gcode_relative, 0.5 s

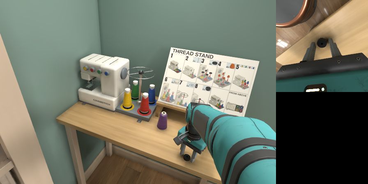R 143 -423 21, 0 1 -100, 93 -38 0, 41. Base. Camera 164 133 632, 32 -80 -51, -92 -39 4

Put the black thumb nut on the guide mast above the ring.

G91 G1 X0.1 Y0.4 Z-0.5 A0.0 B-0.4 C0.0 S0.6
